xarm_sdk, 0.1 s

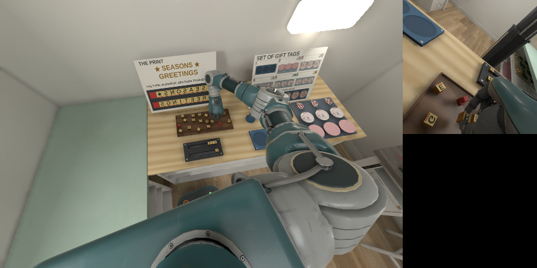R 493 -265 849, 0 -1 -100, -98 18 0, 4, tips 15 31 124, 16 58 125, 6 44 71, -10 41 63, -21 40 57. Base. Head -20 64. Camera 113 -25 1520, 41 -15 -90, -34 -94 0
arm.set_servo_cartesian([493.3, -264.6, 848.7, -179.8, -0.5, -100.2])
arm.set_gripper_position(37)
arm.move_thumb(15.0, 31.5, 123.9)
arm.move_index(16.1, 57.6, 125.4)
arm.move_middle(6.1, 43.8, 71.1)
arm.move_ring(-10.2, 40.6, 63.2)
arm.move_little(-21.1, 39.9, 56.8)
base.move(0.0, 0.0, 0.0)
head.move(-20.0, 64.0)

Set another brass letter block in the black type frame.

arm.set_servo_cartesian([467.7, -251.5, 864.9, -179.9, -0.5, -100.2])
arm.set_gripper_position(0)
arm.move_thumb(16.0, 43.0, 121.2)
arm.move_index(17.9, 46.5, 122.3)
arm.move_middle(6.1, 43.7, 68.8)
arm.move_ring(-10.2, 40.6, 60.2)
arm.move_little(-21.1, 39.9, 54.8)
